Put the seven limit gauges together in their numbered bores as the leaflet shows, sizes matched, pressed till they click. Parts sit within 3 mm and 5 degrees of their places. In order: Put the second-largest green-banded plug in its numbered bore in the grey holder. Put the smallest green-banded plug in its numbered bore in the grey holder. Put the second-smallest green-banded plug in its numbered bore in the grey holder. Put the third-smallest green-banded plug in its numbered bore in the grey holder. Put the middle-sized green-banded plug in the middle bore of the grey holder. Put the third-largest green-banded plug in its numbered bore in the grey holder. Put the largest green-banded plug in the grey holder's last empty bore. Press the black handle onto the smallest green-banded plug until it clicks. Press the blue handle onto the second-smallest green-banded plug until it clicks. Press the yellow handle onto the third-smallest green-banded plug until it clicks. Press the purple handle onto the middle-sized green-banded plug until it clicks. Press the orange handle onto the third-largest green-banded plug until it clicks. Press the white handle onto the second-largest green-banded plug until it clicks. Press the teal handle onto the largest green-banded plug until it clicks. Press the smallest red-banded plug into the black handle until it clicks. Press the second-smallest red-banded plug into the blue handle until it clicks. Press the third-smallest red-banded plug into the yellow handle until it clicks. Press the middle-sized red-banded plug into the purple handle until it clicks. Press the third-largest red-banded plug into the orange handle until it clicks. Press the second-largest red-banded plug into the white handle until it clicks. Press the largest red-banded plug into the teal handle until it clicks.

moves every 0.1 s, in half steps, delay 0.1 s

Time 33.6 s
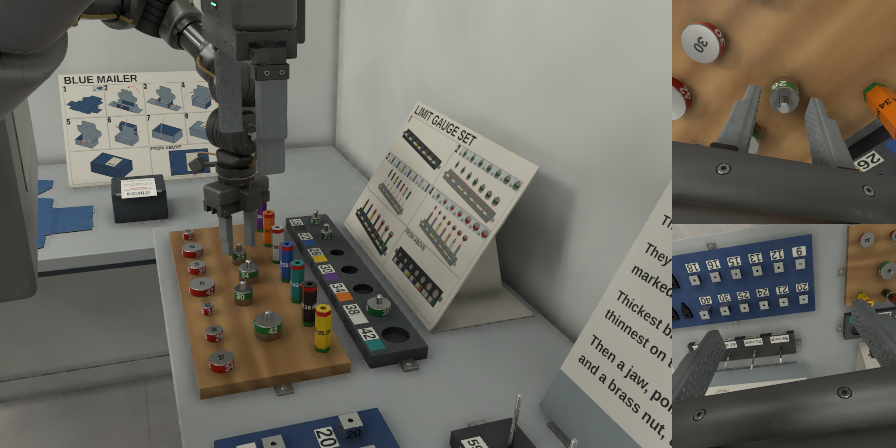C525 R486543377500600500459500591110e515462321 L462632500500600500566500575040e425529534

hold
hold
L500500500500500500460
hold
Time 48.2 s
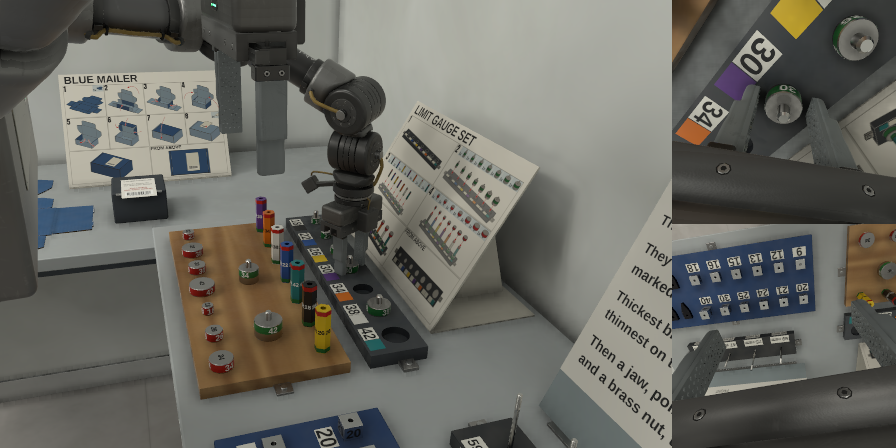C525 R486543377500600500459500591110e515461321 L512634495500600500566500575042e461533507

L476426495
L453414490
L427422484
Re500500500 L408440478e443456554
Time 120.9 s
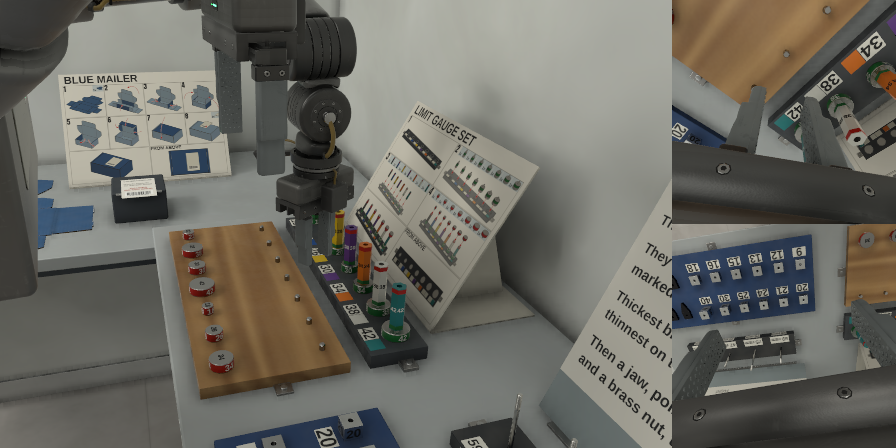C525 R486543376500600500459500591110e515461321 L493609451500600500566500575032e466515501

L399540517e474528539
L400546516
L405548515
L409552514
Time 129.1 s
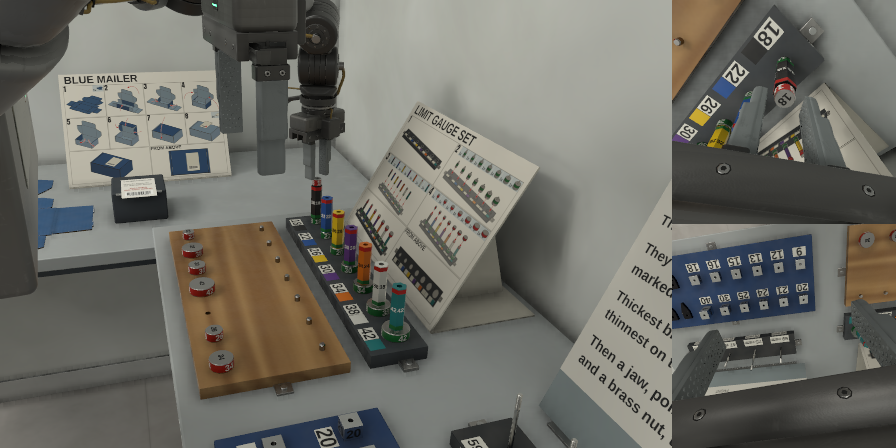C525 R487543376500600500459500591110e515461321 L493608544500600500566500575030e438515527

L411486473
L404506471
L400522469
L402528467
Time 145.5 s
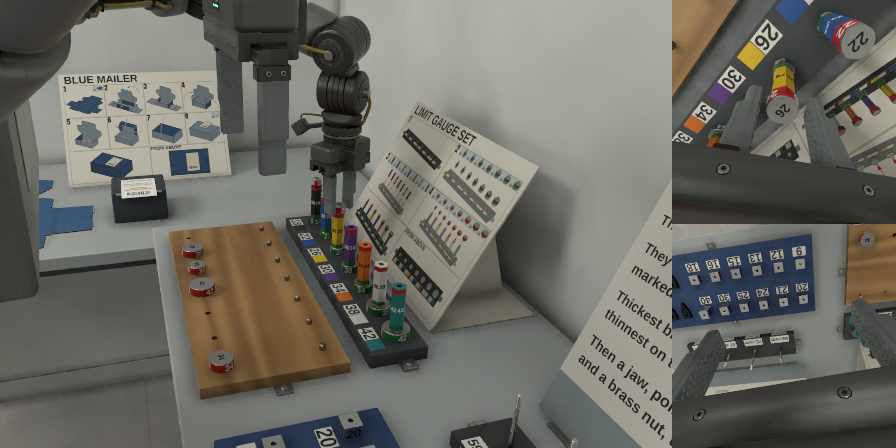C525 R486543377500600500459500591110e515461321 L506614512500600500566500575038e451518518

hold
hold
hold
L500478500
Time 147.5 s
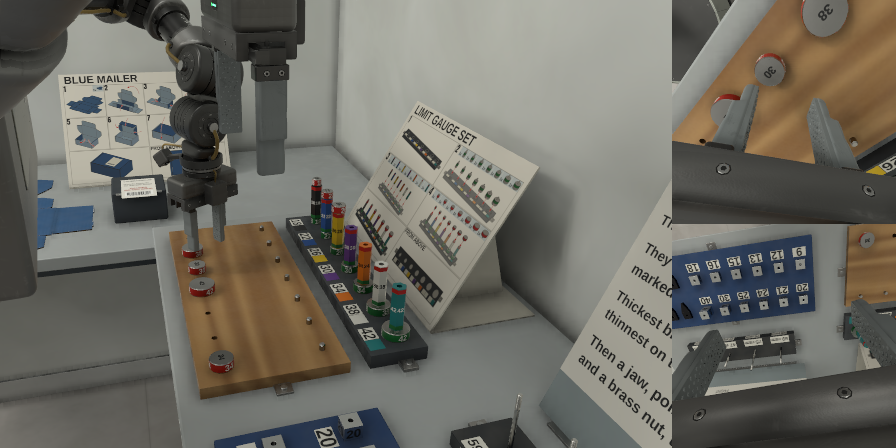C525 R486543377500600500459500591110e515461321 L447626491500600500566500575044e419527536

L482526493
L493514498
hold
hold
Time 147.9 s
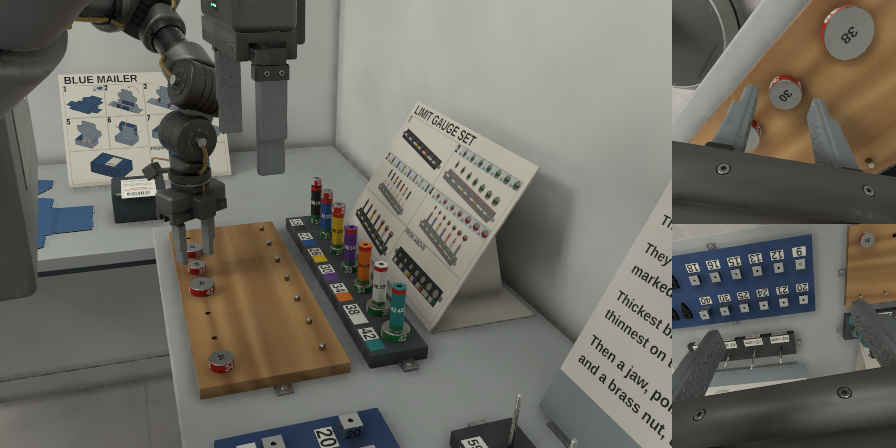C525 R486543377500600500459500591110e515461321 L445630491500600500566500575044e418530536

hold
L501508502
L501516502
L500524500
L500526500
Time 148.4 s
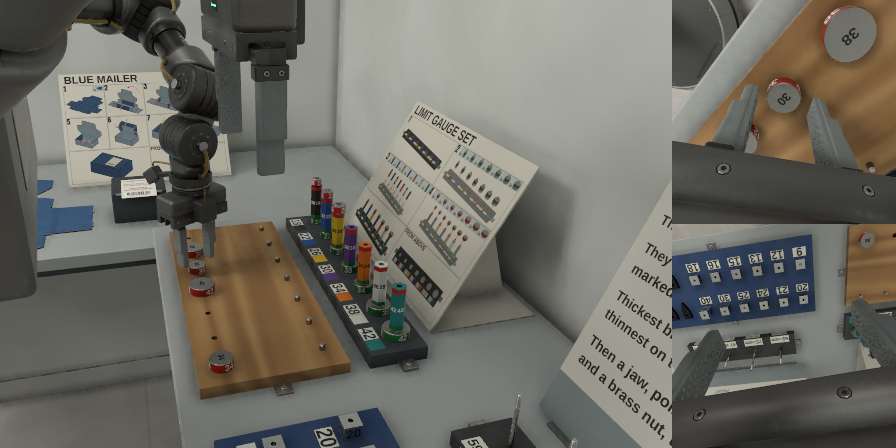C525 R486543377500600500459500591110e515461321 L445633491500600500566500575044e418532536

L500520500
L502512499
hold
hold
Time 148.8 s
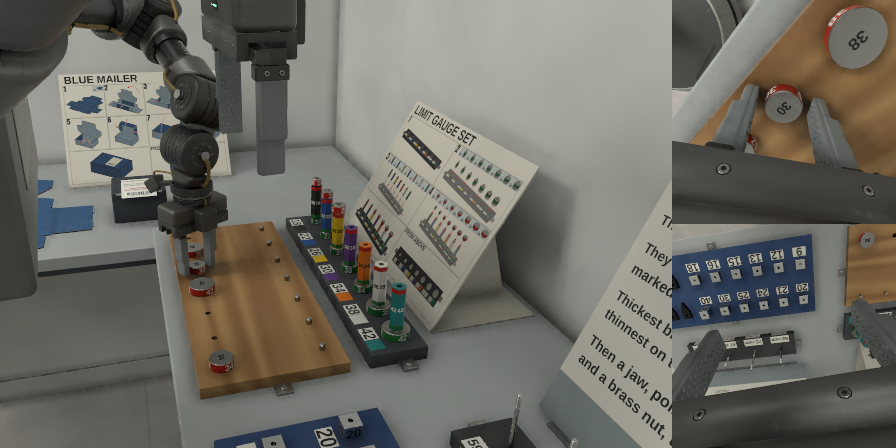C525 R486543377500600500459500591110e515461321 L445636491500600500566500575044e419534536

hold
L500498500500500500460
L498500501500500500460
L500500500500500500460
L500500500500500500467
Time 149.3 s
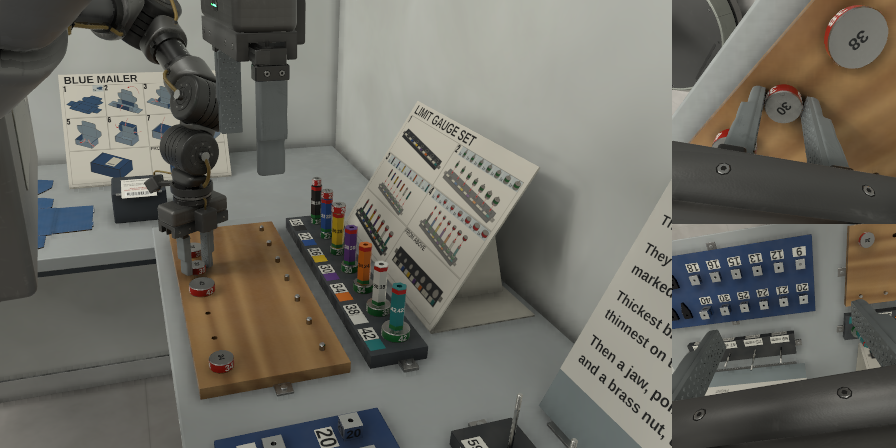C525 R486543377500600500459500591110e515461321 L445636491500600500566500575029e418534536

hold
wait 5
L500478500
L504454499e506464501
L528436502
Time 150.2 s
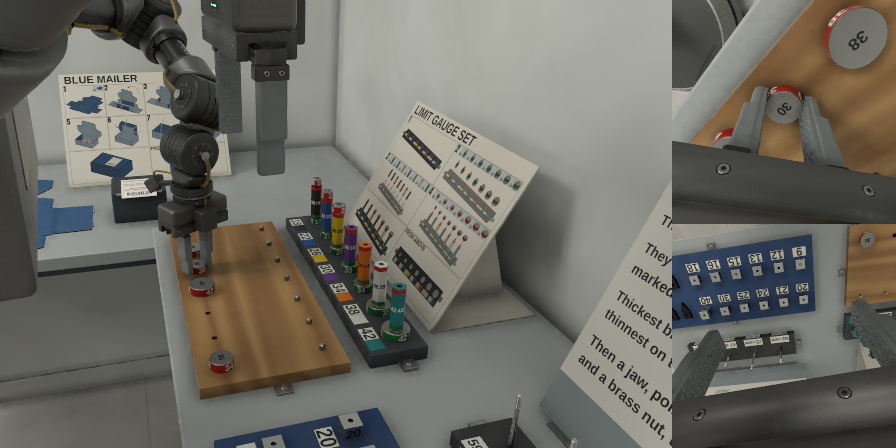C525 R486543377500600500459500591110e515461321 L445633491500600500566500575029e418531536

L556432502
L581436503
L590448504
L596456507
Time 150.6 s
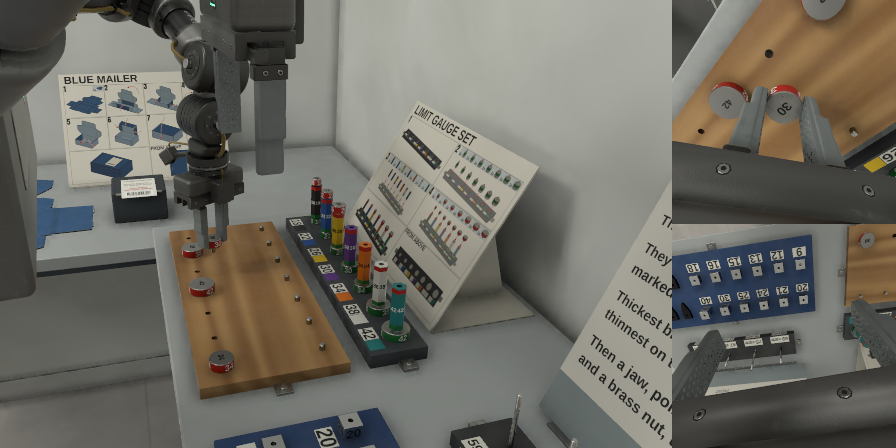C525 R486543376500600500459500591110e515461321 L457620491500600500566500575029e426521534

L598460505e558464470
L598464505502500499500
L601464506
L601468506
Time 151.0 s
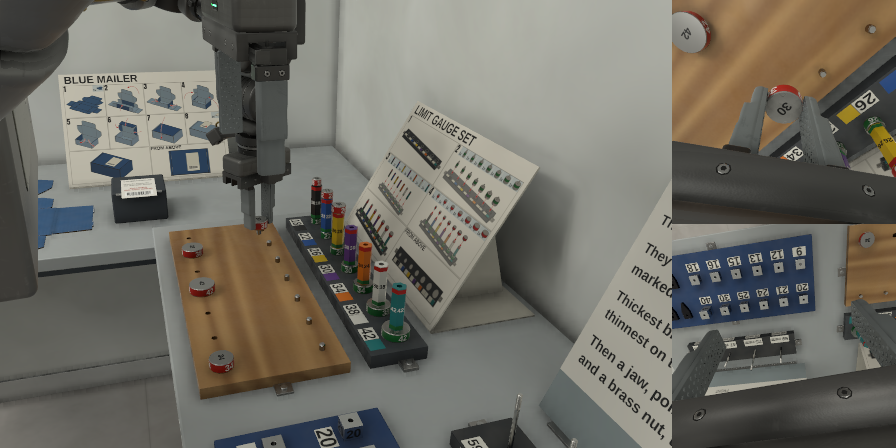C525 R486543377500600500459500591110e515461321 L477612493500600500566500575029e438515527

L604472506
L602478505
L601482506e564486446
L588490505
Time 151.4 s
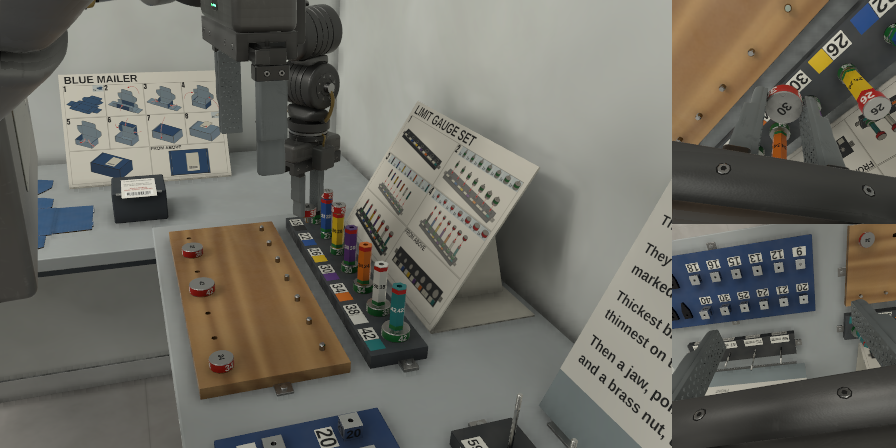C525 R486543377500600500459500591110e515461321 L498607494500600500566500575029e451513518

L572498504
L547508503
L527512503
L508510501
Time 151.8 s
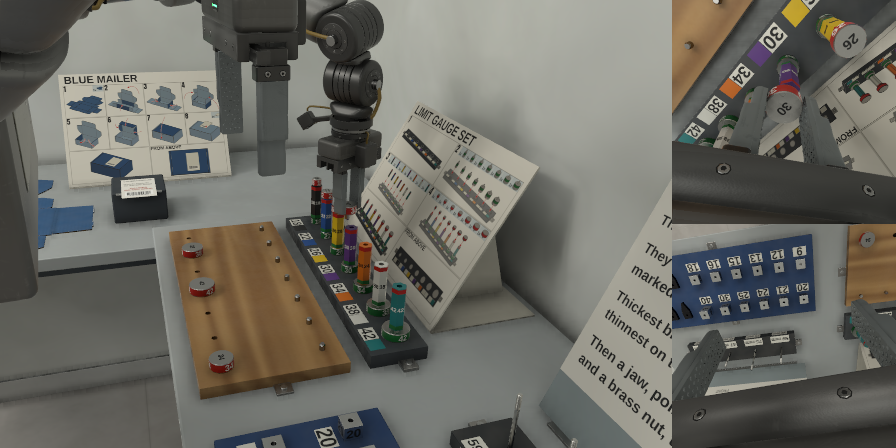C525 R487543376500600500459500591110e515461321 L512607495500600500566500575029e458514511

hold
hold
L500498500
hold
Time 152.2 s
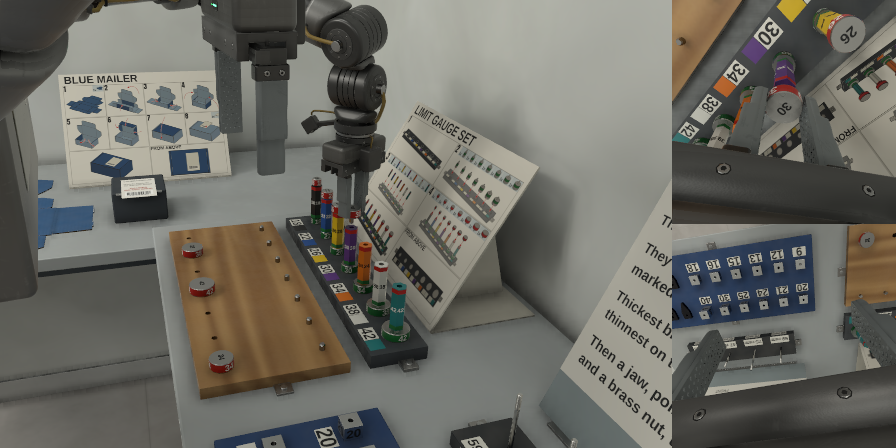C525 R486543377500600500459500591110e515461321 L512608495500600500566500575029e458514511

L500504500
L500508500
L498512501
L500512500
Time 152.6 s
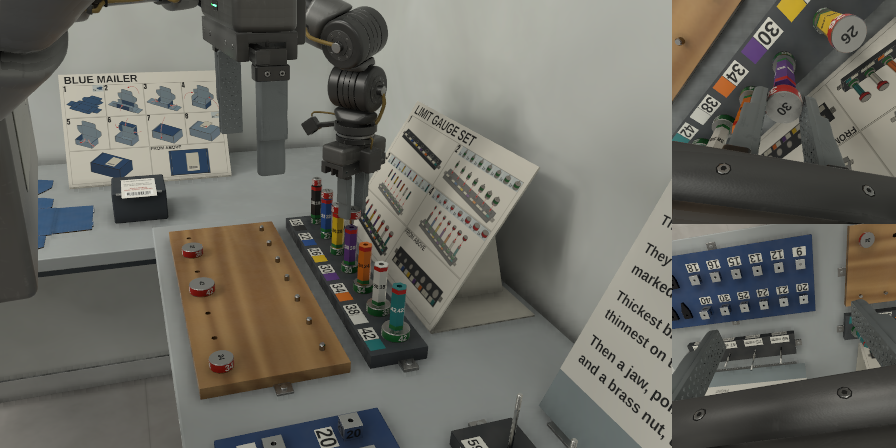C525 R486543377500600500459500591110e515461321 L512609495500600500566500575029e458515511

L500516500
L499518498
L497520500
L498524501
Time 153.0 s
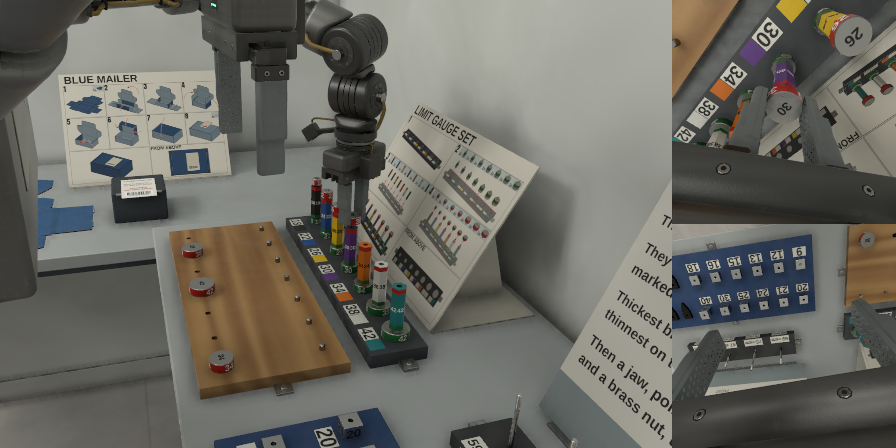C525 R486543376500600500459500591110e515461321 L512612495500600500566500575029e459517510

L498524501
L500526500
L500522500
hold
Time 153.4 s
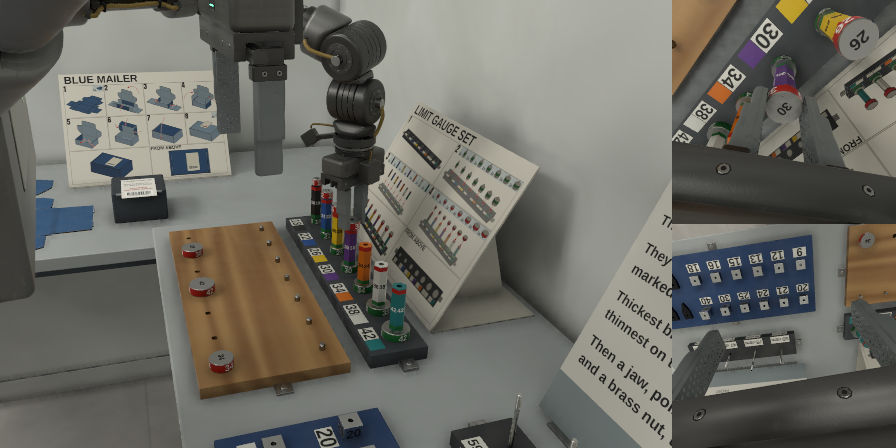C525 R486543376500600500459500591110e515461321 L512614495501600500566499575029e459519510

hold
L498510501
L498502501498500501513
L498500501
hold
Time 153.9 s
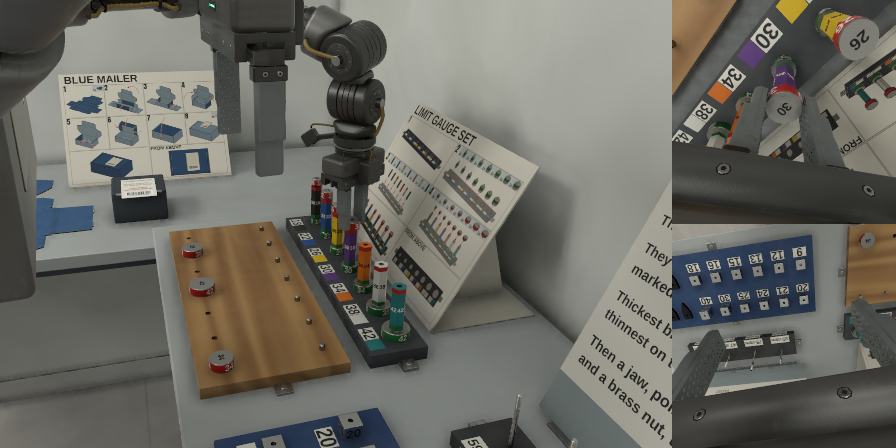C525 R486544377500600500459500591110e515461321 L512614495501600500566500575034e459519511

hold
hold
hold
hold
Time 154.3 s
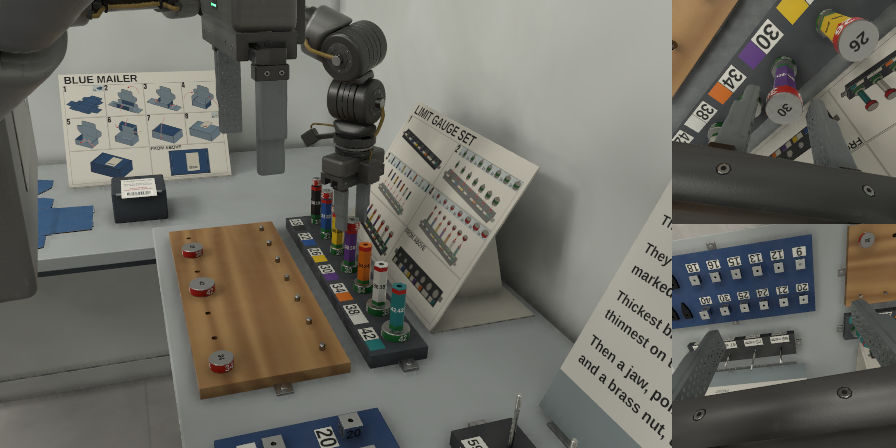C525 R486543376500600500459500591110e515461321 L512614495500600500566500575042e459518511

hold
L499476498
L494448492500500500506
L480430470
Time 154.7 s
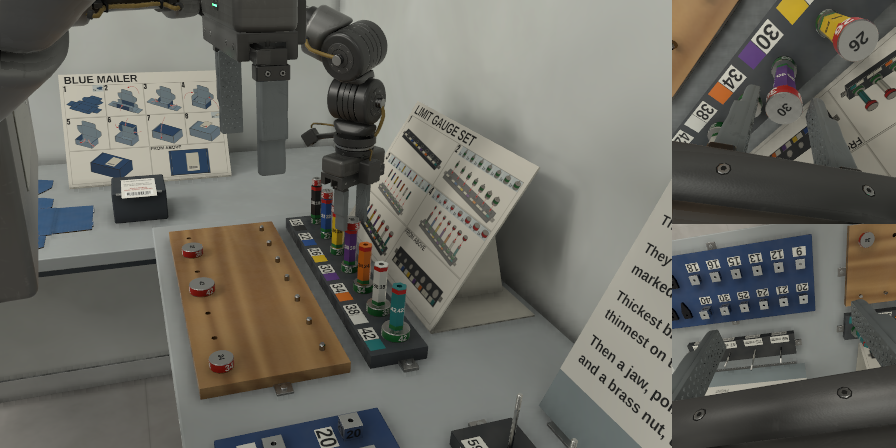C525 R487543377500600500459500591110e515461321 L512611495500600500566500575042e458515511

L463432443e488452507
L451454419e491454501
L440482408e501466492
L435508401e511488485
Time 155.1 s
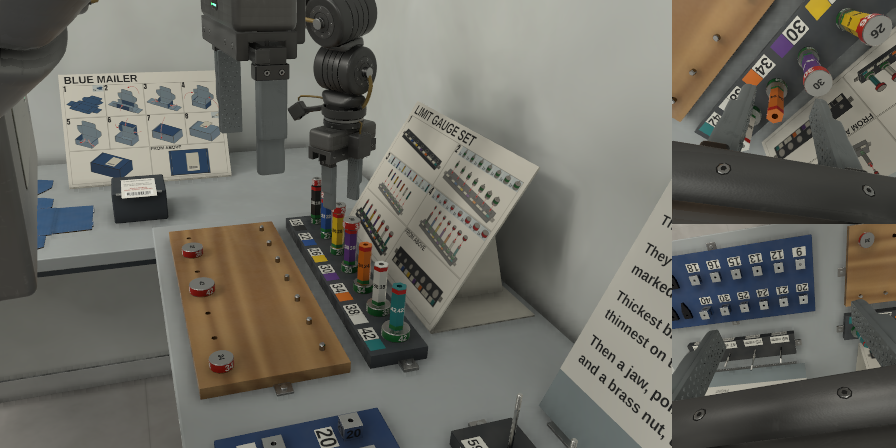C525 R486543377500600500459500591110e515461321 L504600483501600500566499575048e456507512

L437520403e521506477
L438530404
L438536404
L439542406
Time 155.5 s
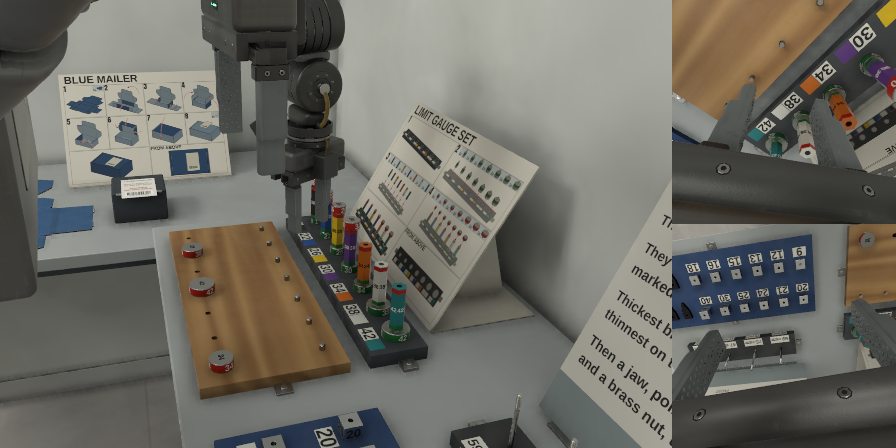C525 R486543376500600500459500591110e515461321 L492604463501600500566499575048e461510507

L442544406
L443548408
L442552411e547544431
L444558412e545552423
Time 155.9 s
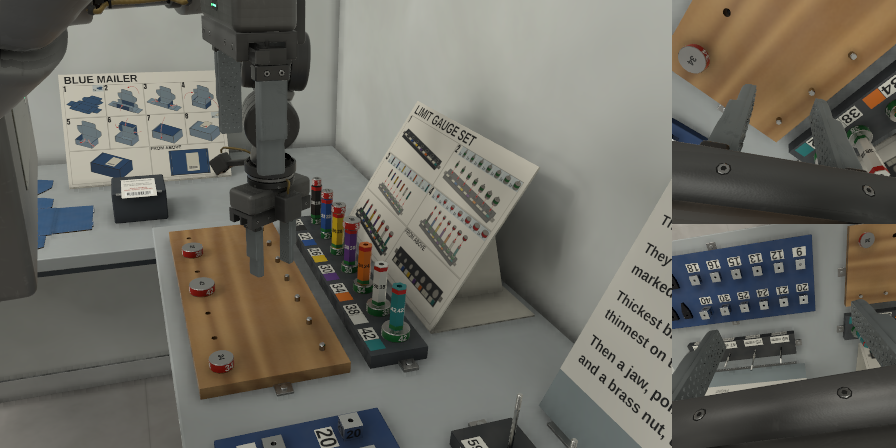C525 R486543377500600500459500591110e515461321 L480613444501600500566500575048e470519495

L447558417
L454556430
L464548444
L478538466
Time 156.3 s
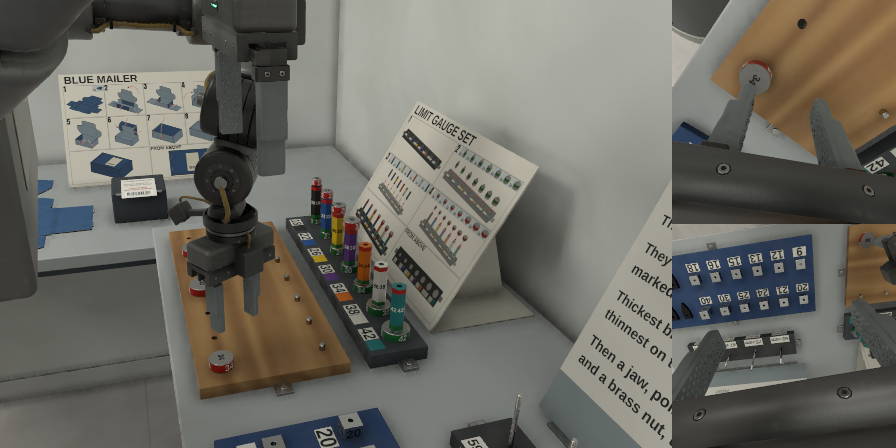C525 R486543376500600500459500591110e515461321 L470625428500600500566500575048e477531481

L487528482
L495516494
hold
hold
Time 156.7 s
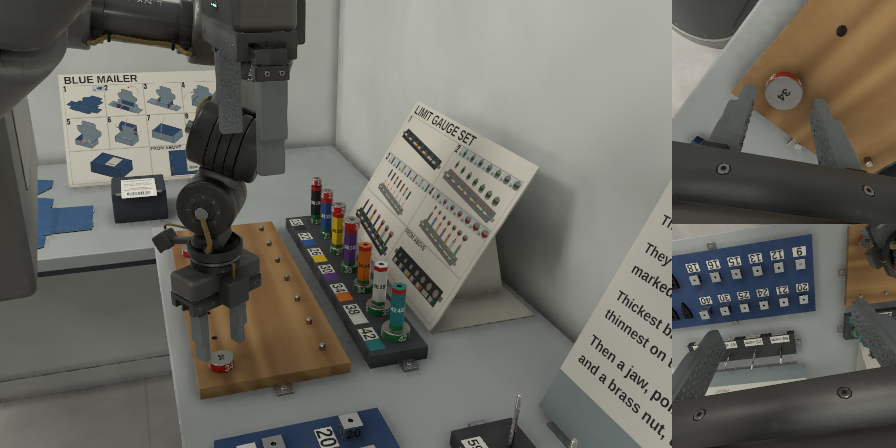C525 R486543377500600500459500591110e515461321 L468630424500600500566500575048e477535478

hold
L500506500
L500516500
L500524503
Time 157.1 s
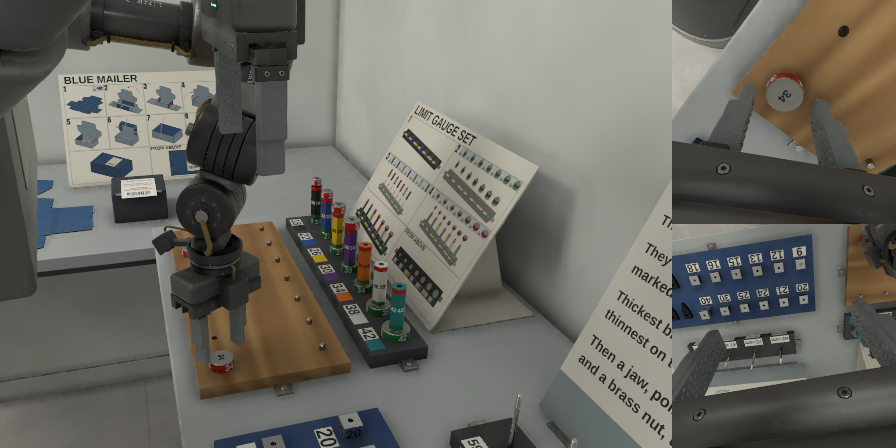C525 R486543376500600500459500591110e515461321 L468632424500600500566500575048e477536478

L500526503
L500520500
L500512497
hold
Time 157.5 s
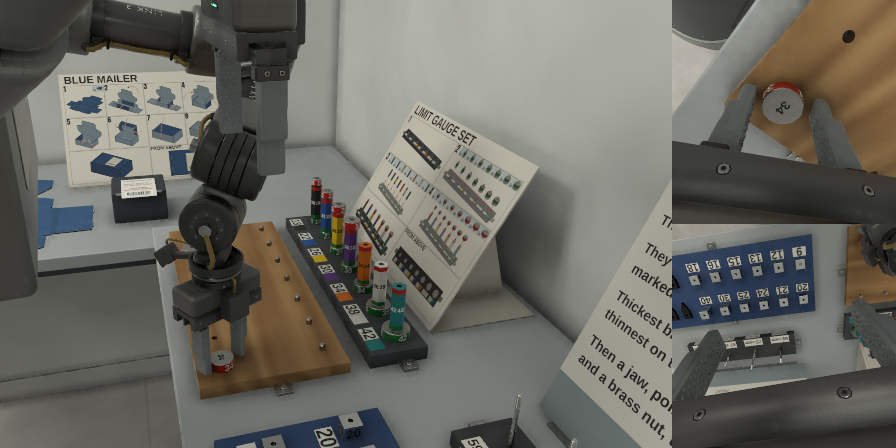C525 R486543377500600500459500591110e515461321 L468636425500600500566500575048e476540478

hold
hold
L500500500500500500460
L500500500500500500460
L500500500500500500460
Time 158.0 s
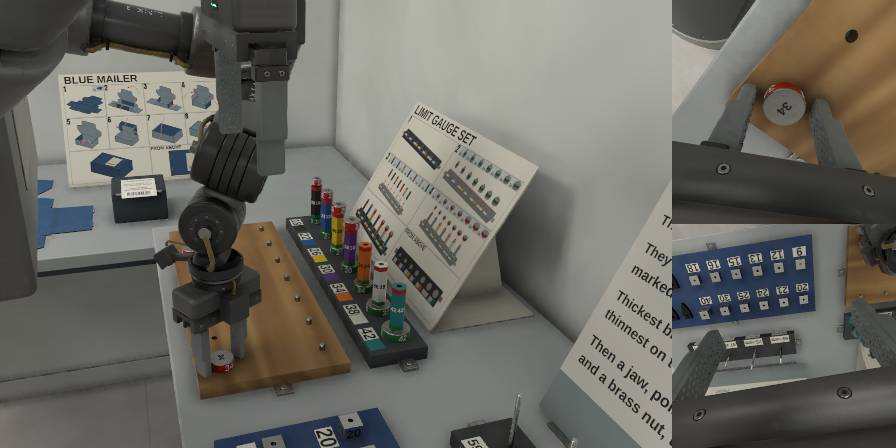C525 R486543377500600500459500591110e515461321 L468636424500600500566500575046e476540478

L498498501500500500462
hold
L500500500
hold
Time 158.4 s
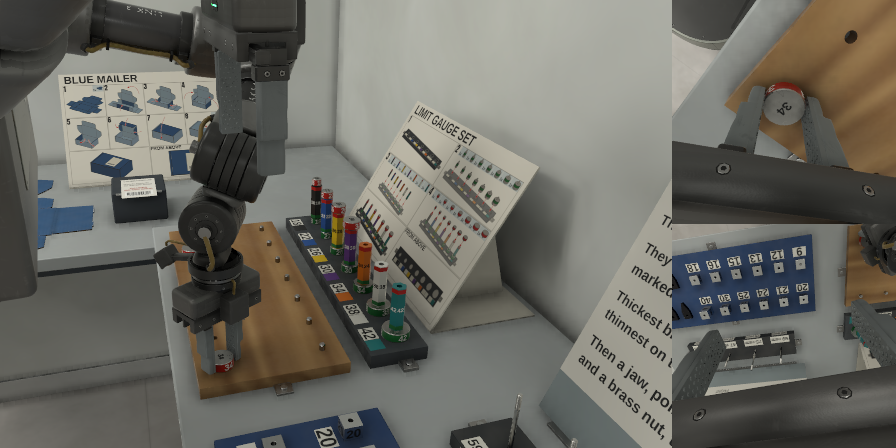C525 R486543377500600500459500591110e515461321 L468636424500600500566500575033e476540478

hold
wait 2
L500474500
L504450505
L524434527
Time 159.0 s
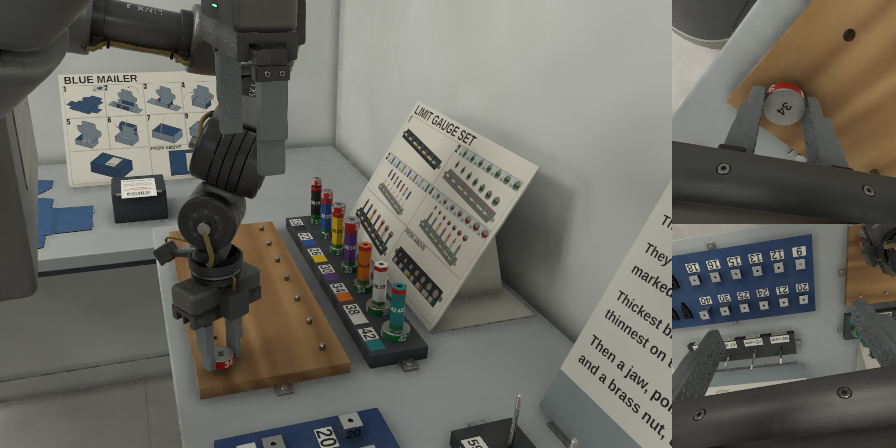C525 R486543377500600500459500591110e515461321 L468631425501600499566500575033e477536479

L544434550e488426548
L561438567
L569448574
L574456577
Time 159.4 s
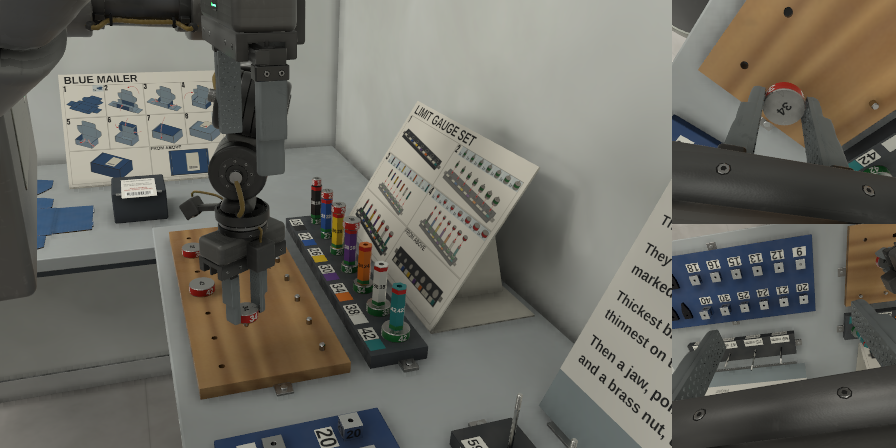C525 R486543376500600500459500591110e515461321 L479619437500600500566500575033e473523491

L574460577
L574464577
L575466579e476464532
L575470579e483468520
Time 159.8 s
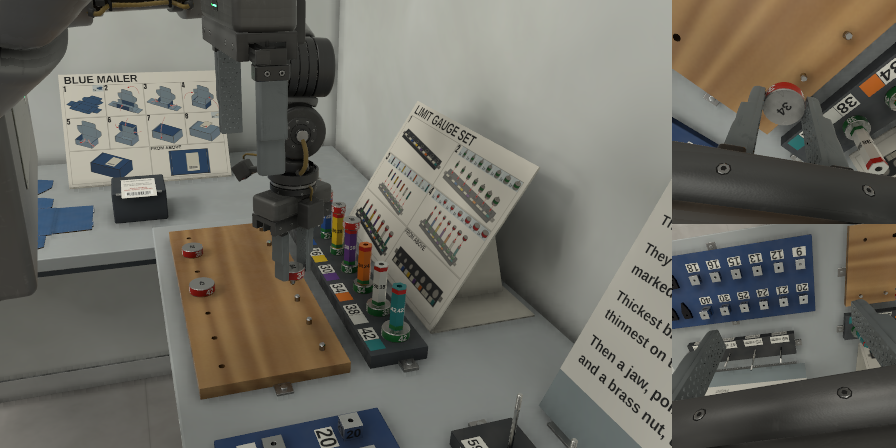C525 R486543376500600500459500591110e515461321 L494611453500600499566501575033e467515500

L576472581e486474515
L574478582e491482509
L573482580
L565490569
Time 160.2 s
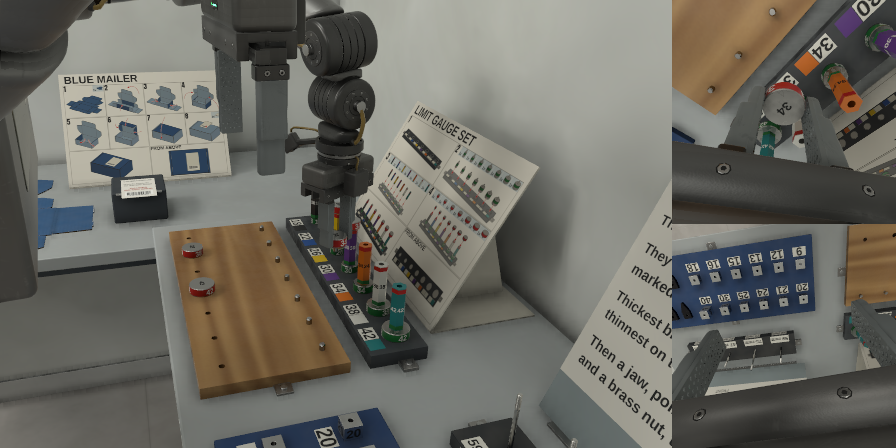C525 R486543377500600500459500591110e515461321 L510607470500600499566501575033e465511502

L553498556
L537508537
L521512522
L507510510
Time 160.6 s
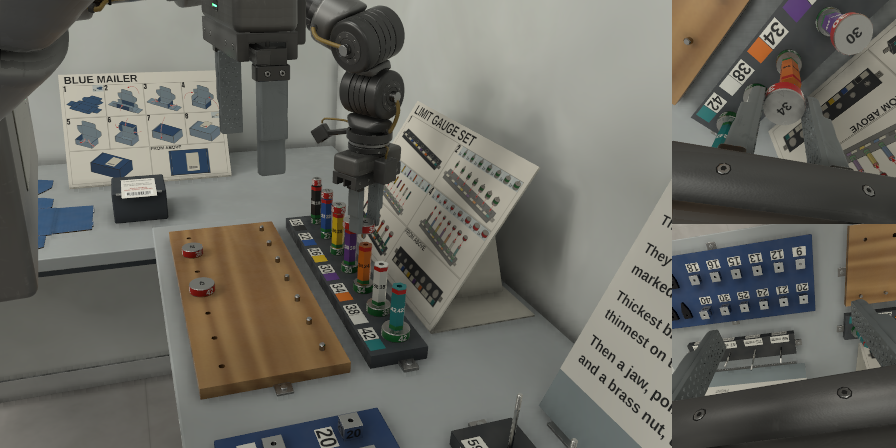C525 R486543377500600500459500591110e515461321 L518608478500600500566500575033e466513500

hold
hold
hold
hold
L500504497
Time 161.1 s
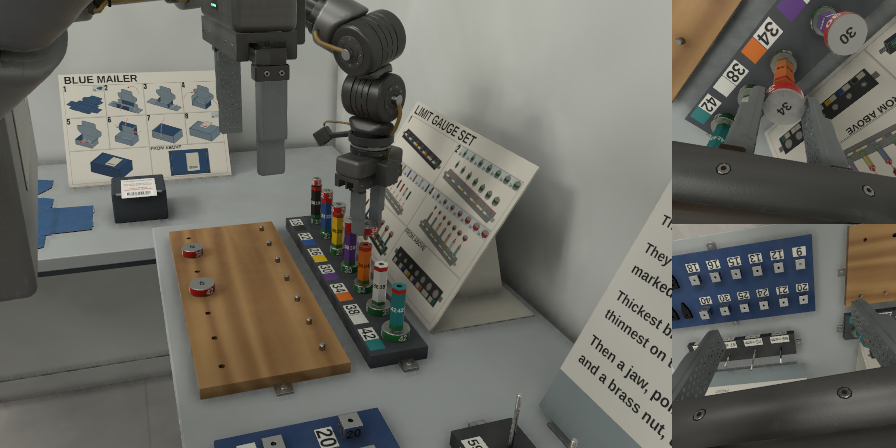C525 R486543377500600500459500591110e515461321 L518608479500600500566500575033e466513500

L500508497
L499512498
L500512500
L500514500
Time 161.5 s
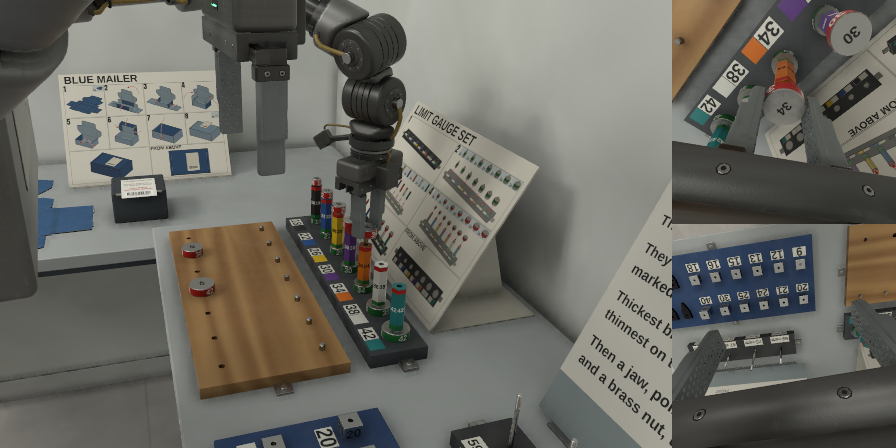C525 R486543377500600500459500591110e515461321 L518610478500600500566500575033e467515500

L500518500
L499520498
L499524498
L500524500
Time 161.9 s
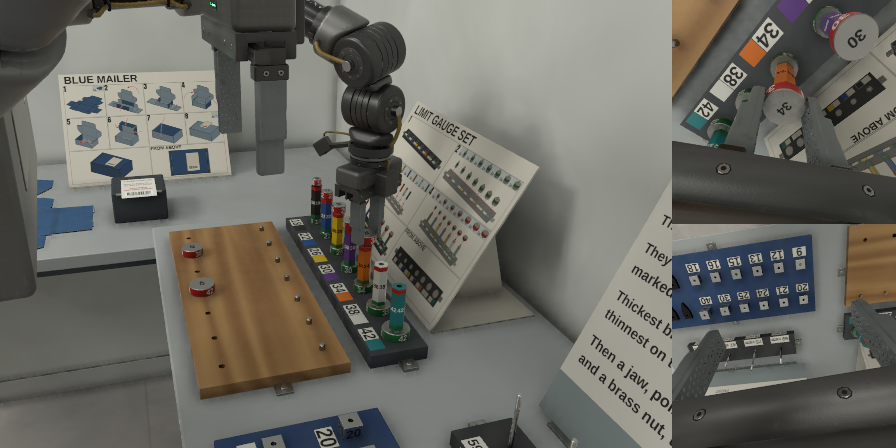C525 R486543376500600500459500591110e515461321 L518613478500600500566500575033e467517500

L500526500
hold
hold
L498510501
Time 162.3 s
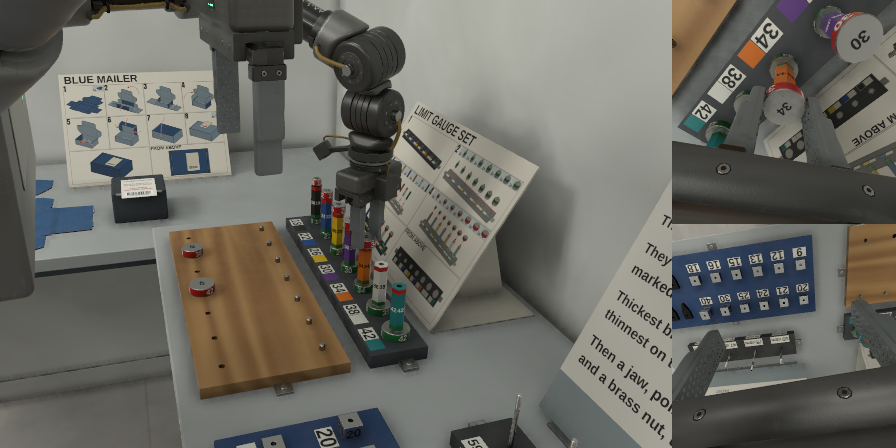C525 R486543376500600500459500591110e515461321 L518614478501600500566499575033e467517500

L498502501498500501513
L500500500
hold
L499498498
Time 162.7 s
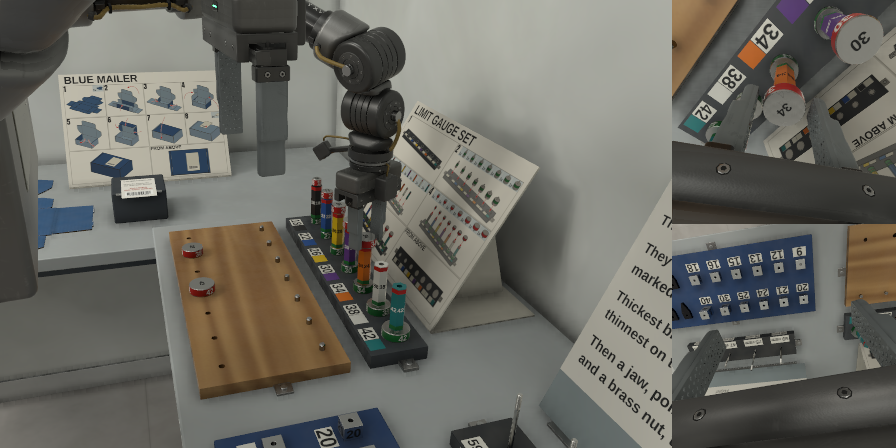C525 R487544377500600500459500591110e515461321 L518614479500600500566500575046e467517500

hold
hold
hold
hold
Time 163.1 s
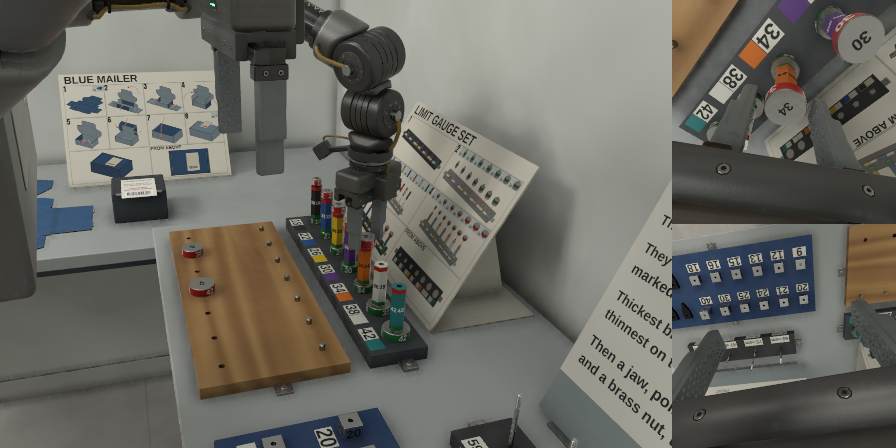C525 R486543376500600500459500591110e515461321 L518614478500600500566500575046e467517500

L497476502
L486452505500500500506e490462510
L457442516
L424452528
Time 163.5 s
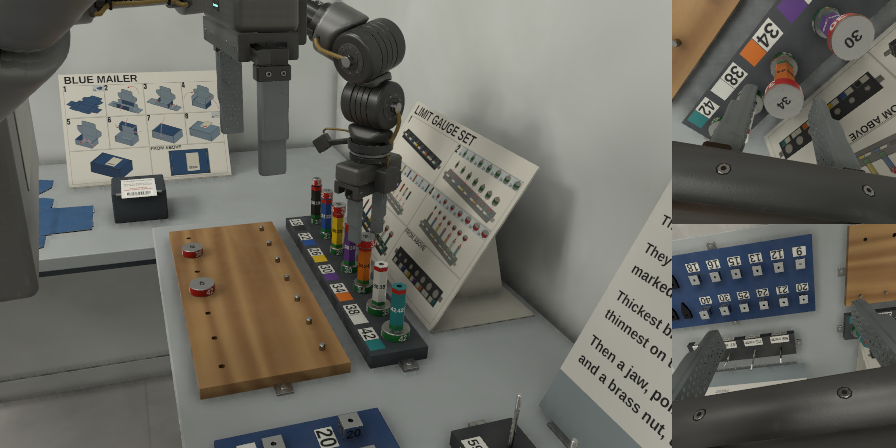C525 R487543377500600500459500591110e515461321 L516608479500600500566500575046e464511504

L403470536
L395490539
L392506542
L395516539e423504564
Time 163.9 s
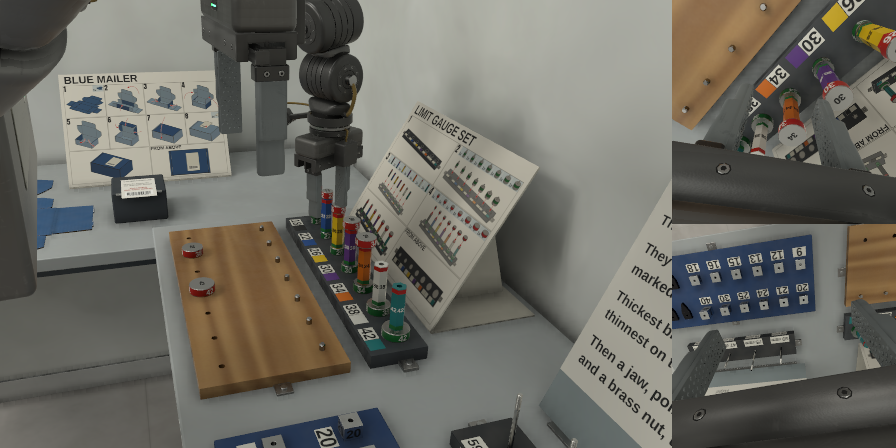C525 R486543377500600500459500591110e515461321 L497603486501600500566500575052e449508519

L394522538e422506556
L395526536
L395530536
L395536539
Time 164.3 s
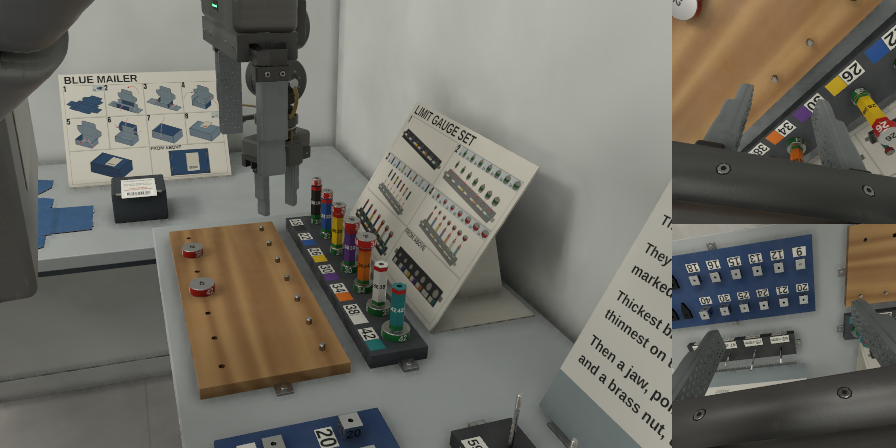C525 R486543376500600500459500591110e515461321 L475608494501600500566500575052e432511530

L398540537
L400546536
L406550534
L410554533
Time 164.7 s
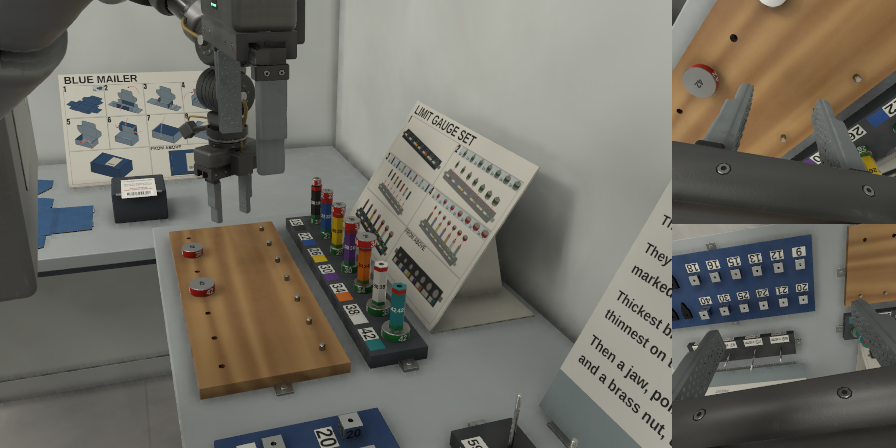C525 R486543377500600500459500591110e515461321 L454616502500600499566500575052e413518538

Re501500502 L426554527e426546517
L444550521
L467542512
L485530506
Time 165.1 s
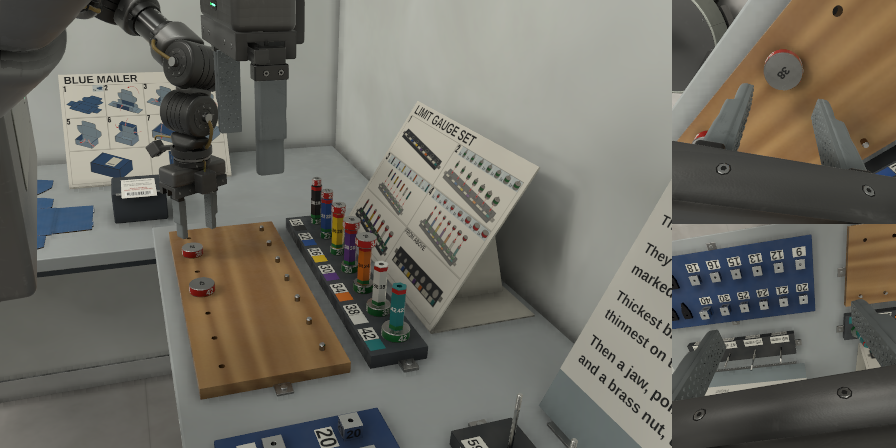C525 R486543377500600500459500591110e515461321 L440627507500600499566500575052e401526541

L496516501
hold
hold
hold
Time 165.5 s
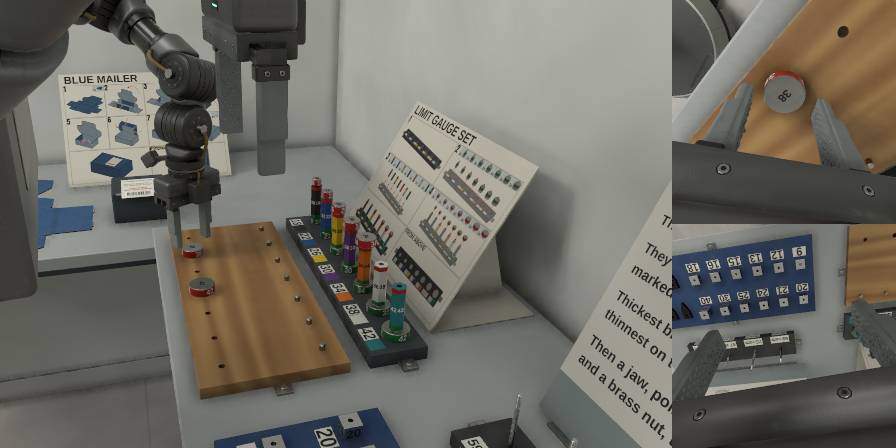C525 R486543376500600500459500591110e515461321 L439630507500600500566500575052e400527541

L500508500
L500516500
L500524500
L503524500
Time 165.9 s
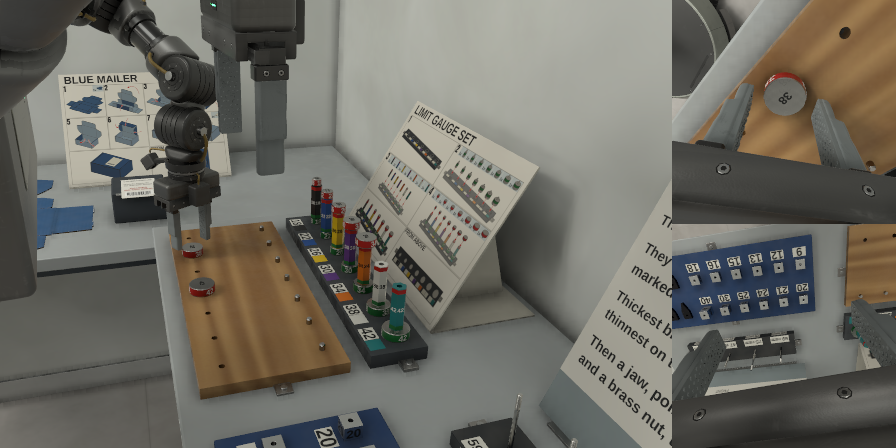C525 R486543377500600500459500591110e515461321 L439632507500600500566500575052e401529540

L500520500
L500512500
hold
hold
